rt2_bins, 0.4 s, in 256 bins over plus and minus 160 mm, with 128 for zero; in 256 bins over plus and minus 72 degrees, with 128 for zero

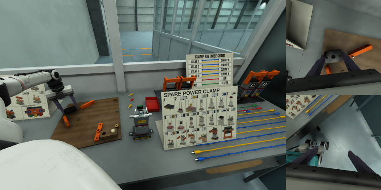R 260 -310 327, 0 0 -100, 0 -100 0, 128. L 257 771 42, 0 0 -100, 94 -35 0, 71. Base. Head 36 36. Camera 141 52 540, 65 48 -59, 59 -81 0

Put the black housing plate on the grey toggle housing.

0 128 128 128 128 128 128 0 146 73 177 127 128 121 133 128 128 128 128 128
